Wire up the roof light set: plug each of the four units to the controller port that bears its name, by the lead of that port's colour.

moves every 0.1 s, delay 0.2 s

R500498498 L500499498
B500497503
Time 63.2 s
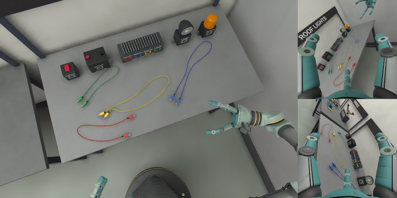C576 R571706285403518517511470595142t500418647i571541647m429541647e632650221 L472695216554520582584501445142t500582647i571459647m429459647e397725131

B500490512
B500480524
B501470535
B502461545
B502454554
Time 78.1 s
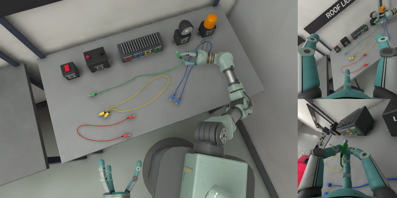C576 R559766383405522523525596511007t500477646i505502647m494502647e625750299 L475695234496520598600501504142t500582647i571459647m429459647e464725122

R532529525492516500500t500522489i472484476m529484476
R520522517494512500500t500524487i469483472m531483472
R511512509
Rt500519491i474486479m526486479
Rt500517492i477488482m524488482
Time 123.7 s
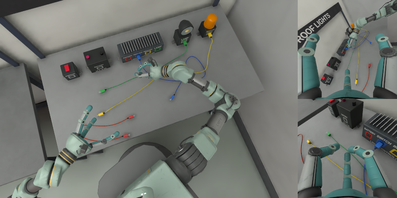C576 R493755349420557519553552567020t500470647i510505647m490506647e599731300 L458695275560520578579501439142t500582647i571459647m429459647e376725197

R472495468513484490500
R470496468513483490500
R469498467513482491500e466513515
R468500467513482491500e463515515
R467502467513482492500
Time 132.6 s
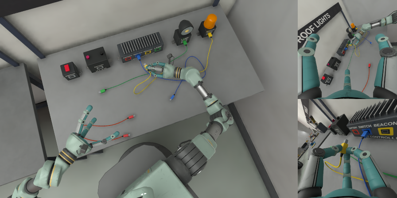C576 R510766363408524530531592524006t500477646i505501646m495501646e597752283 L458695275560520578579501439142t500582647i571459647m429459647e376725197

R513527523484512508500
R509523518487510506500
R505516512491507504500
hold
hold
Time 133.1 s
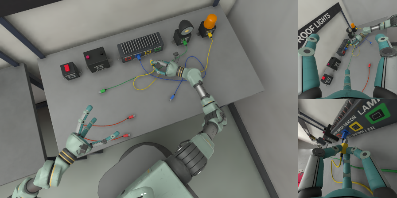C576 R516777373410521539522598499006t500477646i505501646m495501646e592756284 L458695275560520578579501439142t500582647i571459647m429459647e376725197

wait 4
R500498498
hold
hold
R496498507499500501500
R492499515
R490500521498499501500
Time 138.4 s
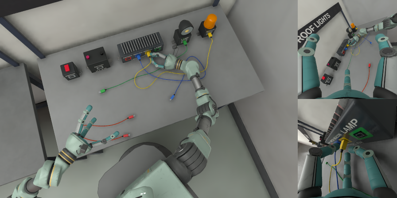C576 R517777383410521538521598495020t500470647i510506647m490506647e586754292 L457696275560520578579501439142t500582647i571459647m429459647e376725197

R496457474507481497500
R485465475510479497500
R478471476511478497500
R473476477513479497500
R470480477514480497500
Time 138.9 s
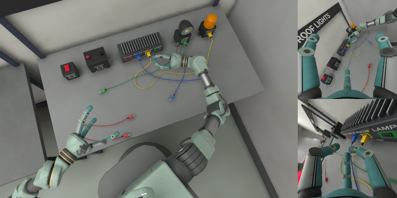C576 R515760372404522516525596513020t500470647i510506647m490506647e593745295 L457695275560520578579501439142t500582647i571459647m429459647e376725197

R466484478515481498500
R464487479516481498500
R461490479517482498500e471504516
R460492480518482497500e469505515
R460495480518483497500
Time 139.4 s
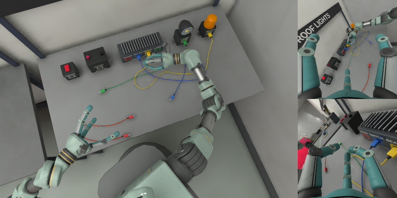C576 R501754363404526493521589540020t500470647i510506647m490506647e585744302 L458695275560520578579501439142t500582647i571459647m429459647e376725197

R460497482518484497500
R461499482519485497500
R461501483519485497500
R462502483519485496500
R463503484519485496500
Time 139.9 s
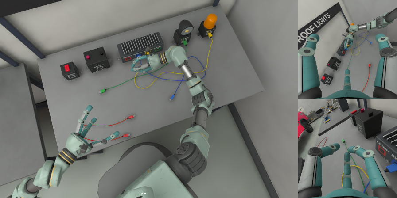C576 R484754356408534479512574566020t500470647i510506647m490506647e573745308 L457695275560520578579501439142t500582647i571459647m429459647e376725197

R465504484520486496500
R466506485520486496500
R467507486520487496500
R469507486520487495500
R471508487521488495500e468502504
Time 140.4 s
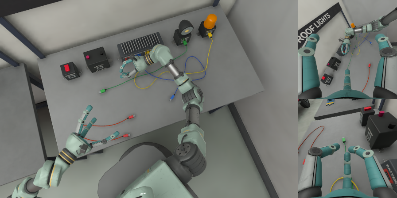C576 R469757350416547472500551586020t500470647i510506647m490506647e561745312 L457695275560520578579501439142t500582647i571459647m429459647e376725197

R472509487521488494500
R474510488521488494500
R476510489520488494500 L500499498
R478511489520488494500
R479511490520488494500
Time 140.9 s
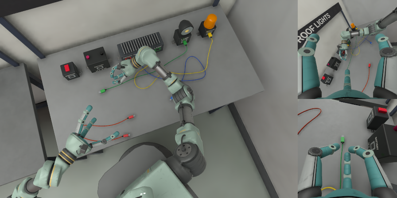C576 R457762345426562474486524596020t500470647i510506647m490506647e549746313 L457695275560520578579501439142t500582647i571459647m429459647e376725197

R481512490521489493500
R483512490520489493500
R487510492518491494500
R491508494514493495500
R495505496
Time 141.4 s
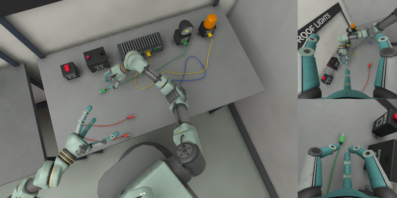C576 R449768342437575483471498596020t500470647i510506647m490506647e541746313 L457695275560520578579501439142t500582647i571459647m429459647e376725197

hold
R500499498501499500500
hold
hold
hold
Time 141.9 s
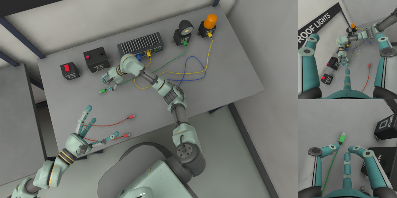C576 R448770341439578486467492594020t500470647i510506647m490506647e540747313 L457695275560520578579501439142t500582647i571459647m429459647e376725197

Rt500495500i497498500m503498500
hold
hold
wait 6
R493503496
R486508493500499500500
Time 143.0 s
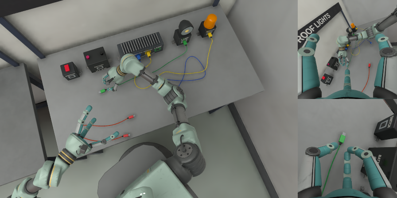C576 R448770341439578486467492594019t500465647i508504647m492504647e540747313 L457695275560520578579501439142t500582647i571459647m429459647e376725197

R480514490500498500500e477508492
R480517490e477510490
R484518491500498500500
R490518494
R496515497
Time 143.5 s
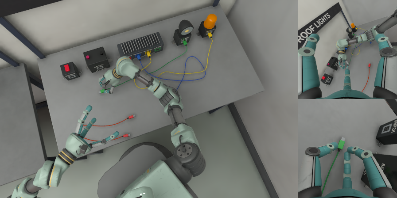C576 R441776338440578484465492593019t500465647i508504647m492504647e533750310 L457695275560520578579501439142t500582647i571459647m429459647e376725197

R499512498
hold
R501502499
hold
hold
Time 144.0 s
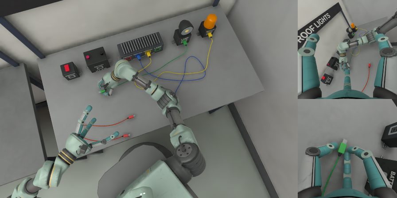C576 R440781337440578484464492593019t500465647i508504647m492504647e532752308 L457695275560520578579501439142t500582647i571459647m429459647e376725197

hold
hold
hold
R501499500
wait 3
Rt500505500i496498500m504498500
R501499499
Rt500506500
Rt500506500
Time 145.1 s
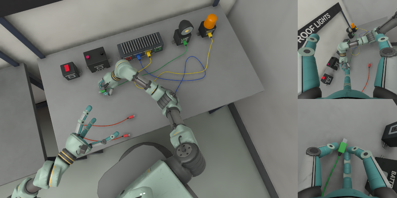C576 R440781338440578484465492593015t500468647i507503648m493503648e532752308 L457695275560520578579501439142t500582647i571459647m429459647e376725197

Rt500506500
Rt500505498i490496495m509496495
R500497499t500514494i479489485m521488485
R500493499t500522489i469483474m531483474
R500483499t500524488i468482470m533482470
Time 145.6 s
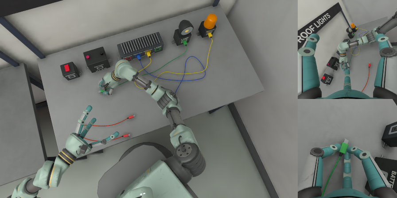C576 R440781338440578484465492593010t500473646i505502648m494502648e532752308 L457695275560520578579501439142t500582647i571459647m429459647e376725197

R501475499t500524488i468483471m533482470
R501473499i468483471
R501476498
R501484499
hold
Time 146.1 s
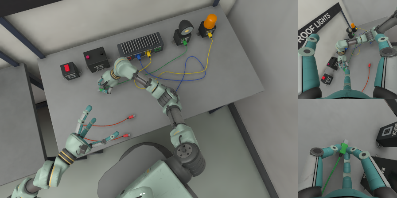C576 R440773338440578484465492593008t500474646i505501647m495502647e533748311 L457695275560520578579501439142t500582647i571459647m429459647e376725197

hold
hold
R505492498502504502500
R509485497504508504500
R517477496507513506500e525511494
R523471496508516508500e531512492
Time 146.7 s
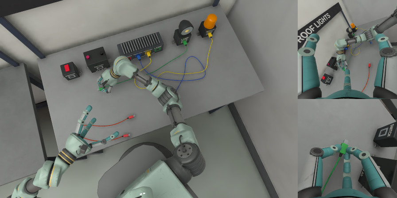C576 R441770338439578486467491594008t500474646i505501647m495502647e535748311 L457695275560520578579501439142t500582647i571459647m429459647e376725197

R530470498508519509500e536512491
R534471501507520509500e539511491
R538473504506520509500e539510490
R541475507505521509500
R545478510504521509500
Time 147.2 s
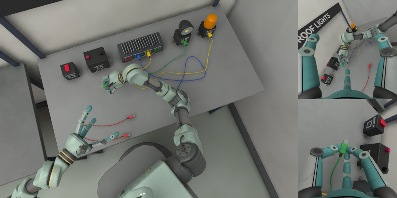C576 R451759338430571511493478597008t500474646i505501647m495502647e551753308 L457695275560520578579501439142t500582647i571459647m429459647e376725197

R548481512503521509500
R551485514501522508500e541505483
R554488517500522508500e539505481
R555491519499522507500e537504480
R556494522498522506500e535502480
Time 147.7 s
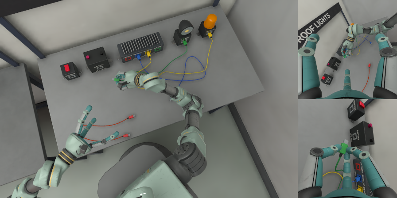C576 R471751344429560537526475593008t500474646i505501647m495502647e569755301 L457695275560520578579501439142t500582647i571459647m429459647e376725197

R556497523497523505500e531500481
R556501524496523504500e527500482
R555505525495523502500e523500485
R553508527494523501500e518500488
R550511527493522500500e512500491
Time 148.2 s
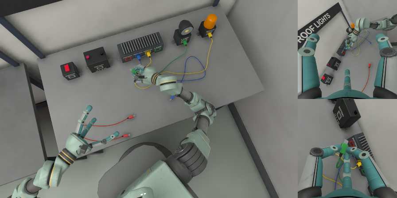C576 R495750354440557556557482580008t500474646i505501647m495502647e583755292 L457695275560520578579501439142t500582647i571459647m429459647e376725197

R546513527493522500500e507500494
R542517527493522498500
R538519526492522497500
R534522525491522495500
R529524524491521494500
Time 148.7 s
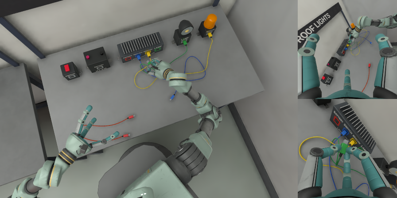C576 R517756366460563566580489559008t500474646i505501647m495502647e587755290 L457695275560520578579501439142t500582647i571459647m429459647e376725197

R524527523491521493500
R519527522491520493500
R513524518493517493500
R508519512494512494500
R504510506497507496500
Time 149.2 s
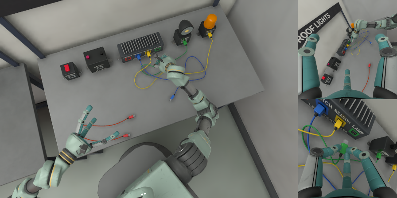C576 R529768377486575565593488534008t500474646i505501647m495502647e580756294 L457695275560520578579501439142t500582647i571459647m429459647e376725197

R502504502
hold
hold
hold
hold
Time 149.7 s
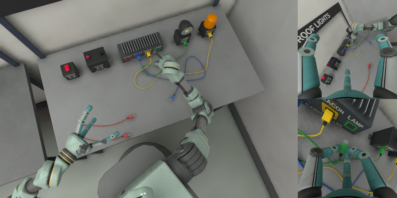C576 R530772379495578563595485526008t500474646i505501647m495502647e577756296 L457695275560520578579501439142t500582647i571459647m429459647e376725197

hold
hold
R499498498
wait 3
R497499507
R494500516501500500500
R491500522
R491499522502500500500
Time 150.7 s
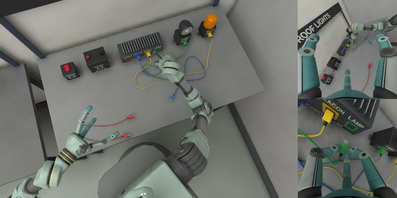C576 R530772381495578563595485526008t500474646i505501647m495502647e575756297 L457695275560520578579501439142t500582647i571459647m429459647e376725197

R492499518
R495498513
R497498508
R498498505
R498498504
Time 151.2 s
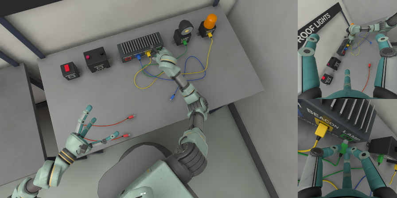C576 R527773389495577564595484526008t500474646i505501647m495502647e570754301 L457695275560520578579501439142t500582647i571459647m429459647e376725197

R498498503
R498498502
hold
hold
R499500503
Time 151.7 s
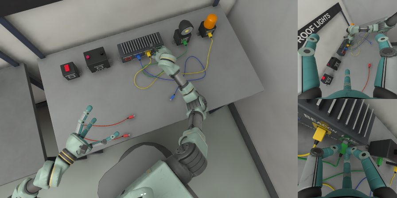C576 R526773391495577564595484526008t500475645i504502647m494502647e569754302 L457695275560520578579501439142t500582647i571459647m429459647e376725197

R498500506
R497501508
R497501508
R497502509
R496503511
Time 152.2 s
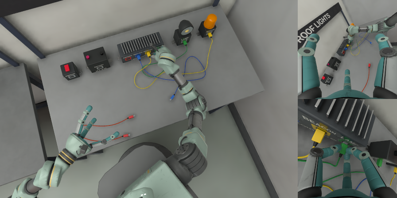C576 R526773392495577564595484526008t500475645i504502647m494502648e568753302 L457695275560520578579501439142t500582647i571459647m429459647e376725197

hold
hold
hold
hold
R499500502
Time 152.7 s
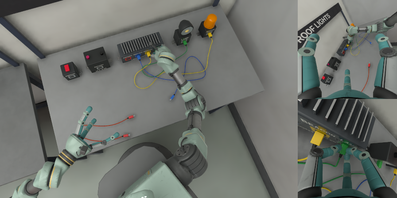C576 R525773393495577564595484527008t500475645i503502647m494502648e567753303 L457695274560519578579501439142t500582647i571459647m429459647e377725197

R501499498
R501498497
R501498496
R501498496
hold
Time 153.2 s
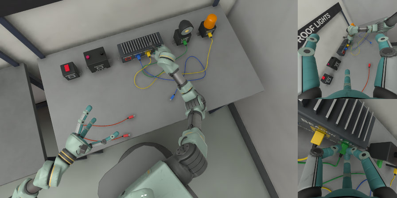C576 R525773393495577564595484526008t500475645i504502647m494502648e568754303 L457696275560520578579501439142t500582647i571459647m429459647e376725197

hold
hold
hold
Rt500504498i484491488m518490487
Rt500486500i503502500m499502499
Rt500487499
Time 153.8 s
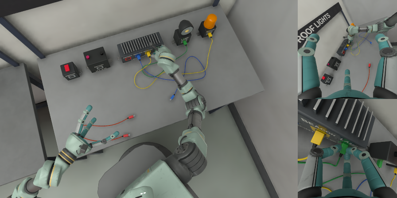C576 R526773393495576564595484526008t500475645i504502647m494502648e568754302 L457695275560520578579501439142t500582647i571459647m429459647e376725197

Rt500487498
Rt500496500
Rt500502502
hold
Rt500503502
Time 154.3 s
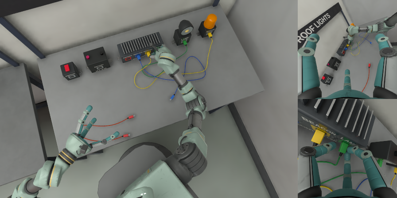C576 R526773392495576564595484526022t500460644i508504647m493504647e568754302 L457695275560520578579501439142t500582647i571459647m429459647e376725197

hold
hold
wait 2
R501488490
R502477480
R504465472503495502500e519497495
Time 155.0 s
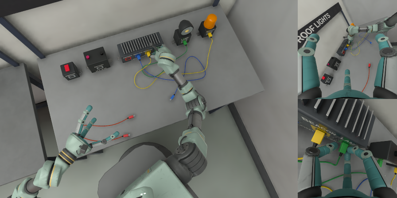C576 R526773392495577564595484526020t500464647i508504647m493504647e569754302 L457695275560520578579501439142t500582647i571459647m429459647e376725197

R507461469505490504500
R510465471508484505500
R510472475509481506500
R510479478510480506500
R510482480510479505500
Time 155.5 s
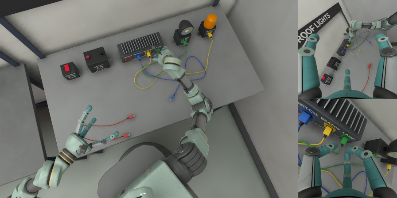C576 R528760381484572568592486536020t500464647i508504647m493504647e582752297 L457695275560520578579501439142t500582647i571459647m429459647e376725197

R510485480511478504500
R511487480511478503500
R511489479511478503500e524503470
R512491479510478502500e521503471
R513493479510478501500
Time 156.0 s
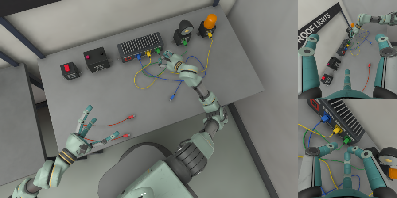C576 R531753373458560568577485561020t500464647i508504647m493504647e597752284 L457695275560520578579501439142t500582647i571459647m429459647e376725197

R513495479510478500500
R513496479510478499500
R513498479510477498500
R513500480509477497500
R513502480508477496500e509496490
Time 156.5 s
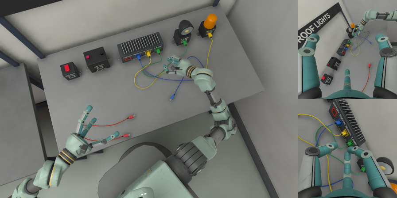C576 R536751364436550559554475580020t500464647i508504647m493504647e605751273 L457695275560520578579501439142t500582647i571459647m429459647e376725197

R512503480508477495500e508495494
R512505479507477495500e507494497
R511506480506477494500
R511508480505477494500
R510509481504477493500
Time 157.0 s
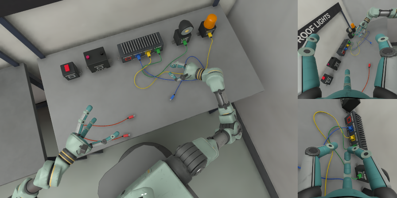C576 R541753355423549540523463590020t500464647i508504647m493504647e609749269 L457696275560520578579501439142t500582647i571459647m429459647e376725197

R509510481503477493500
R508511481502476492500
R508511482501477492500
R507512483500477491500
R506512484499477491500
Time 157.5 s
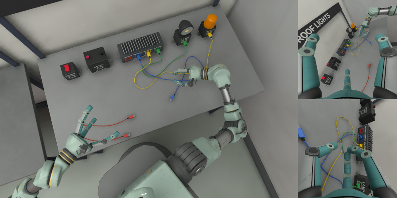C576 R545758347418556515488458590020t500464647i508504647m493504647e613742273 L457695275560520578579501439142t500582647i571459647m429459647e376725197

R504513484498477491500
R503513485497477491500e498479525
R502514485496478491500
R501513486496479491500
R500511488496482493500
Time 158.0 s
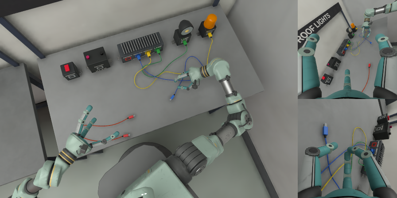C576 R547765340426566487454464581020t500464647i508504647m493504647e613733282 L457695275560520578579501439142t500582647i571459647m429459647e376725197

R500508491496486494500
R500504494497491497500
hold
hold
hold
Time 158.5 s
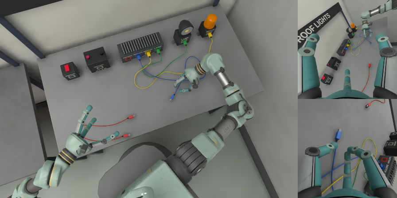C576 R547769336437570467434473570020t500464647i508504647m493504647e611726290 L457695275560520578579501439142t500582647i571459647m429459647e376725197

hold
Rt500506500i503502500m497501500
hold
hold
Ri501501500m499501500
hold
